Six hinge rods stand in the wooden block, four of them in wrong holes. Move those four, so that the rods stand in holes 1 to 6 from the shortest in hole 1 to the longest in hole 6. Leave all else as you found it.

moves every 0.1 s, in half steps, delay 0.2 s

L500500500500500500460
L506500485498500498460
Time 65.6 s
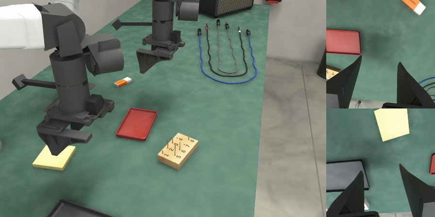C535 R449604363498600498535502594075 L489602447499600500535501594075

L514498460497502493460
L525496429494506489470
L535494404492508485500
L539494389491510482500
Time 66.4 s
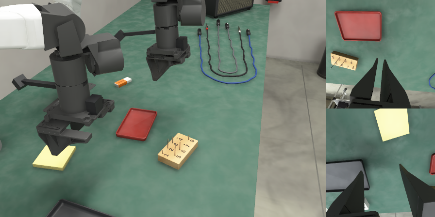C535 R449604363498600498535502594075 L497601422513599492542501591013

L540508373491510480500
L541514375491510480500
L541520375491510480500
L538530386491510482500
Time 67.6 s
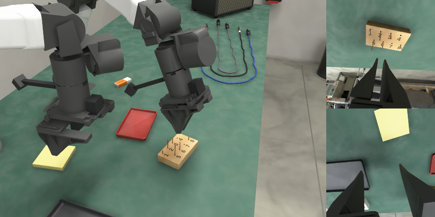C535 R449604363498600498535502594075 L511611381535591478554500584013

L504532501500498500500
L504558503500496500500
L502568500
L498560498
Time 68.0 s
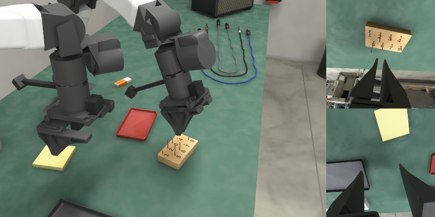C535 R449604363498600498535502594075 L511615382535591478553500585013

L500542500
L500528502
hold
hold
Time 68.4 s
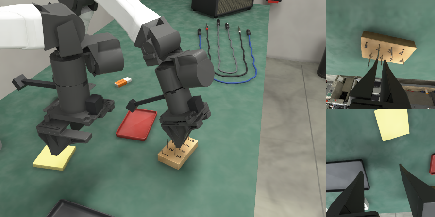C535 R449604363498600498535502594075 L511622381535591478552500585013

L500508502
hold
L500508502502498500487
hold
hold
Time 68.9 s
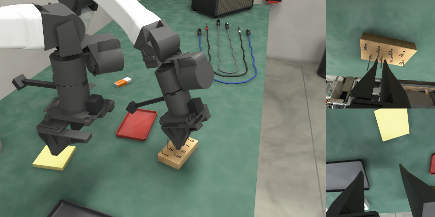C535 R449604363498600498535502594075 L511623381536591478552500585008

hold
hold
hold
hold
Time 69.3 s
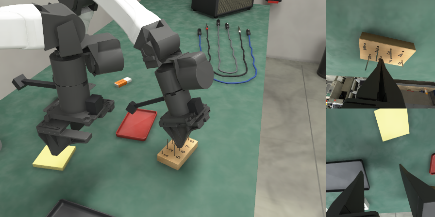C535 R449604363498600498535502594075 L511623381536591478552500585001

hold
hold
hold
L502490500500500500500
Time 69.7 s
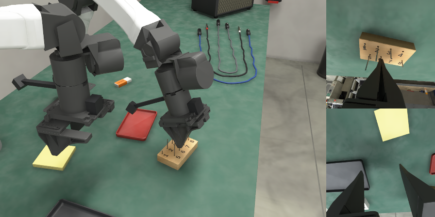C535 R449604363498600498535502594075 L511623381536591478552500585001

L502474500498500498500
L500458498
L502452502
L502460525
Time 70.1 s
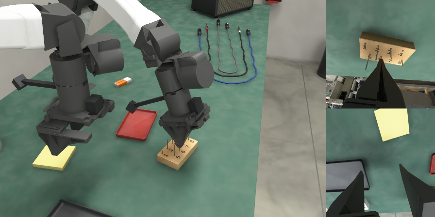C535 R449604363498600498535502594075 L511621382536591478552500586001

L501474549500502498500
L500492563
L497508560
L496516542
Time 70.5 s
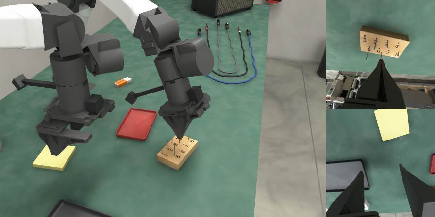C535 R449604363498600498535502594075 L512616386537590478552500585001

L495516521
hold
hold
L502498502
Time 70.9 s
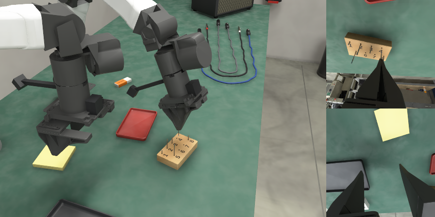C535 R449604363498600498535502594075 L511618393536591478552500585001

hold
hold
hold
hold
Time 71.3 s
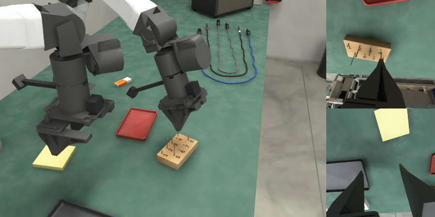C535 R449604363498600498535502594075 L511619393536591478552499585001

hold
L498498500498496502500
L494500501495492503500
L494506501495492503500
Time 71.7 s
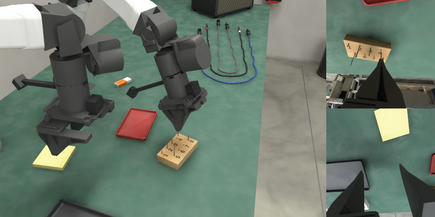C535 R449604363498600498535502594075 L511619393536591479552500585001

L494512501
L498510502498498500500
hold
hold
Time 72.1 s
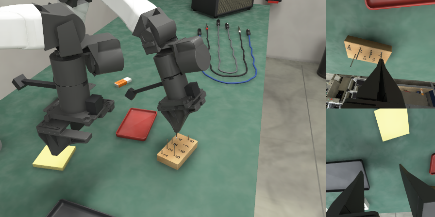C535 R449604363498600498535502594075 L510620393536591478549501587001

hold
hold
hold
L498504502498498500500
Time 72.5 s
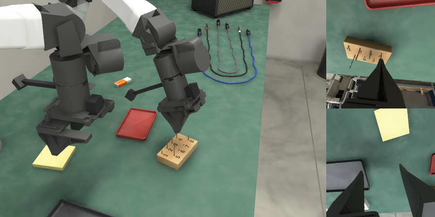C535 R449604363498600498535502594075 L510620393536591478549501587001

L498508502
L498512500
L500512500498500498500
hold
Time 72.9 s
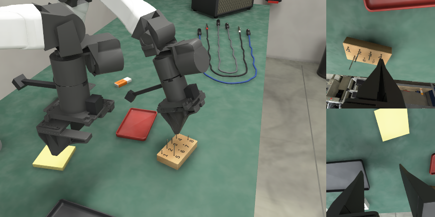C535 R449604363498600498535502594075 L510622393536591478549502587001

hold
hold
hold
hold
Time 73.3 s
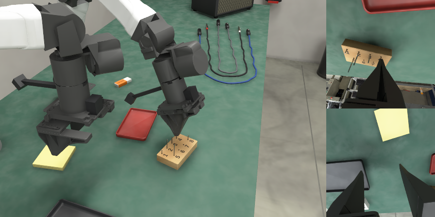C535 R449604363498600498535502594075 L510623393537590478549502587001

hold
L500500502500500500512
hold
hold
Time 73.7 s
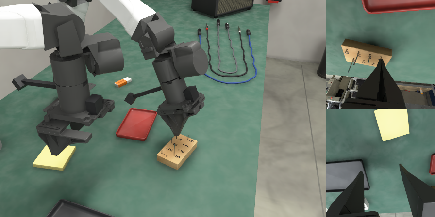C535 R449604363498600498535502594075 L510623393537590478549502587007

hold
hold
hold
L500474500500502498500
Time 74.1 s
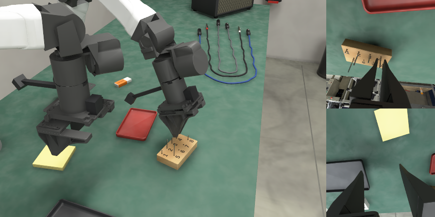C535 R449604363498600498535502594075 L510623393537590478549502587013

L499450496502504498500
L499448482502504500500
L498462461
L495476439502504500500
L493484426
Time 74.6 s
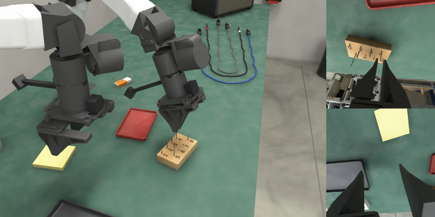C535 R449604363498600498535502594075 L509617391536591478550501586013

L493494428502504500500
L493502442
L495512465502502500500
L498516484504502501500
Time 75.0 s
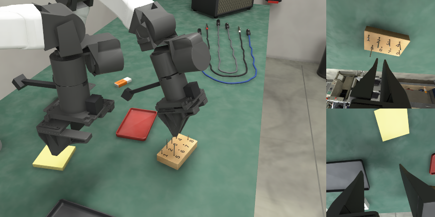C535 R449604363498600498535502594075 L508614380536591478552500585013

L499512494
hold
L502502498
L502502498500502500500
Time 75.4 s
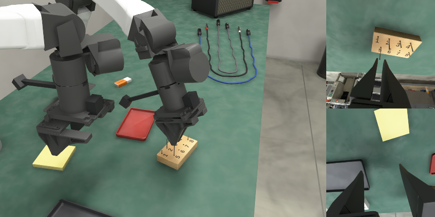C535 R449604363498600498535502594075 L508616377535591479553499585013

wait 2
L499512494498494500500
L499520492494490501500
L499528494494490501500
L497528495
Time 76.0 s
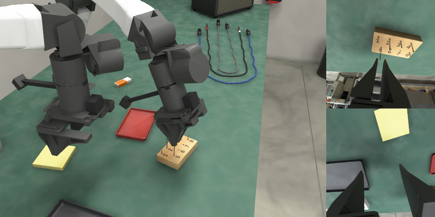C535 R449604363498600498535502594075 L508617377536591478551501586013

L496520499
L498512500
hold
hold
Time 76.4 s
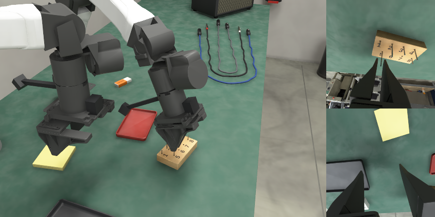C535 R449604363498600498535502594075 L508620376536590477549502587013

L496506499500500500487
hold
hold
hold
hold
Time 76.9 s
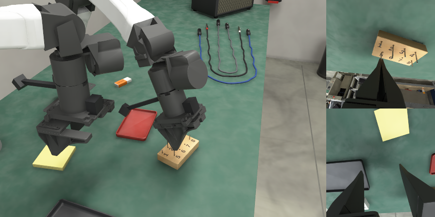C535 R449604363498600498535502594075 L508620376537590477549502587001

hold
hold
hold
hold
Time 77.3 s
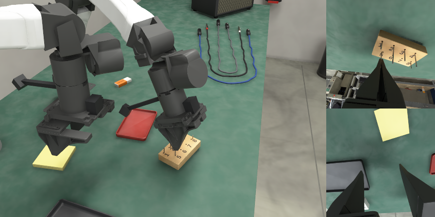C535 R449604363498600498535502594075 L509619375538589476549503587001

hold
hold
hold
hold
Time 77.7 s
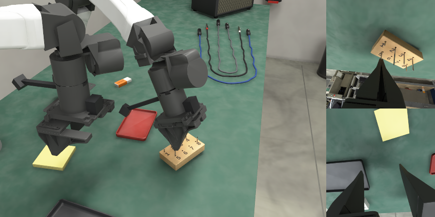C535 R449604363498600498535502594075 L509619375538589476549503587001

hold
L493512507
hold
hold
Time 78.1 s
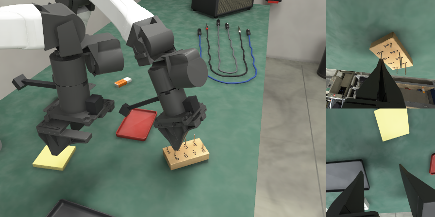C535 R449604363498600498535502594075 L509619375538589476549503587001

hold
hold
hold
hold
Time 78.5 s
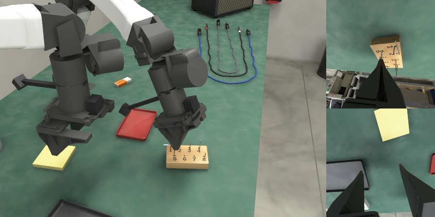C535 R449604363498600498535502594075 L508619375538589476549503587001

hold
hold
hold
hold
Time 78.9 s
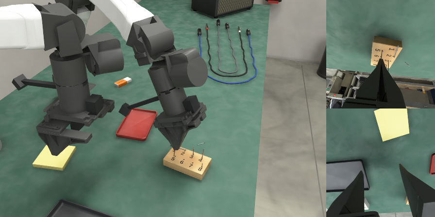C535 R449604363498600498535502594075 L509619375538589476549503587001

hold
hold
R500500500 L500500500500500500500
hold
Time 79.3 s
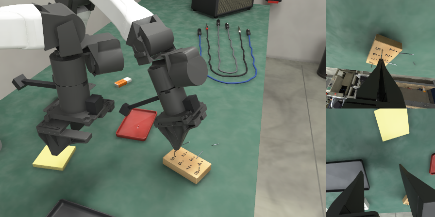C535 R449604363498600498535502594075 L509618375538589475549503587001

L498502500500500500500
hold
L502504502
hold
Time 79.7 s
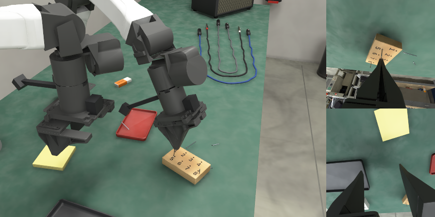C535 R449604363498600498535502594075 L509618374539589474549504587001

hold
hold
hold
hold
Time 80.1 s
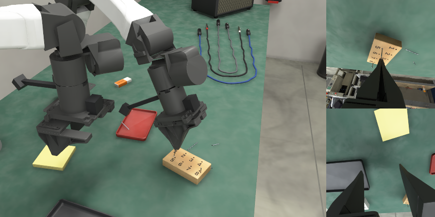C535 R449604363498600498535502594075 L509618375539589475549504587001

hold
L500486500499500496500
L503470496497500491500
L516468488498502490500
L525480480498502488500
L528494474498502486500
L524510477500502488500
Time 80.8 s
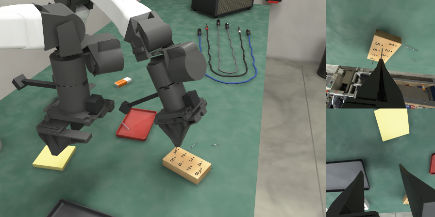C535 R449604363498600498535502594075 L510615374542587474549502587001

L517512484
L511508492
hold
hold
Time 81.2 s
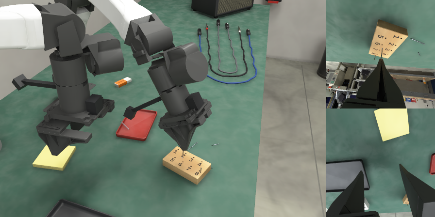C535 R449604363498600498535502594075 L514616371546584473550500587001

L501504494498498498500
L501510494496494499500
L498518498496494499500
L496522501
L497518504
